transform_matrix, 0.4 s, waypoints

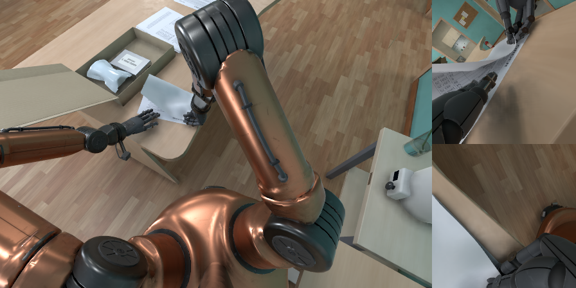R 486 -26 763, 44 69 -58, -32 -48 -82, 0, tips 11 34 106, 18 41 105, 4 38 106, -11 38 102. L 477 142 731, 15 -16 -97, -63 75 -22, 21, tips 47 -87 62, 23 -120 81, 6 -121 94, -14 -121 82. Camera 38 -17 1401, 43 -12 -90, -26 -97 0
right matrix: 0.839 -0.316 0.443 0.486 -0.545 -0.483 0.686 -0.026 -0.003 -0.817 -0.577 0.763; gripper: 0.000; thumb: 0.011 0.034 0.106; index: 0.018 0.041 0.105; middle: 0.004 0.038 0.106; ring: -0.011 0.038 0.102
left matrix: -0.764 -0.627 0.155 0.477 -0.646 0.746 -0.164 0.142 -0.013 -0.225 -0.974 0.731; gripper: 0.021; thumb: 0.047 -0.087 0.062; index: 0.023 -0.120 0.081; middle: 0.006 -0.121 0.094; ring: -0.014 -0.121 0.082

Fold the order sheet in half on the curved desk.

right matrix: 0.839 -0.311 0.446 0.487 -0.544 -0.474 0.692 -0.024 -0.004 -0.824 -0.567 0.756; thumb: 0.014 0.053 0.100; index: 0.016 0.034 0.102; middle: 0.004 0.038 0.104
left matrix: -0.764 -0.630 0.141 0.460 -0.645 0.748 -0.155 0.160 -0.008 -0.209 -0.978 0.781; gripper: 0.022; index: 0.023 -0.120 0.082; middle: 0.004 -0.124 0.091
